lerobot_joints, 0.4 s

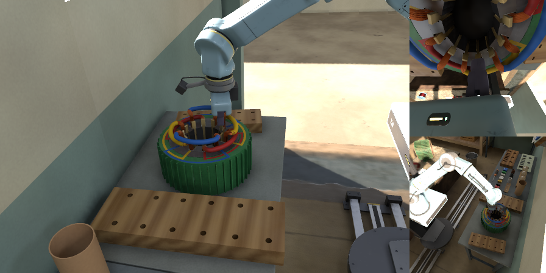R joints -36 50 -34 82 13 66 142, 635 172 144, 2 0 -100, 25 -97 0, 0. Torso joints 536. Base. Camera 471 864 561, 24 -80 -55, -97 -24 -8
{"j1.pos": -36.1, "j2.pos": 49.9, "j3.pos": -33.9, "j4.pos": 82.4, "j5.pos": 13.1, "j6.pos": 65.6, "j7.pos": 142.0, "grip.pos": 0, "t1.pos": 536.1, "forward.pos": 0.0, "left.pos": 0.0, "turn_left.pos": 0.0}

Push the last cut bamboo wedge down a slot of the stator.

{"j1.pos": -39.3, "j2.pos": 41.0, "j3.pos": -37.1, "j4.pos": 86.1, "j5.pos": 7.4, "j6.pos": 71.3, "j7.pos": 141.5, "grip.pos": 56, "t1.pos": 536.2, "forward.pos": 0.0, "left.pos": 0.1, "turn_left.pos": 0.0}
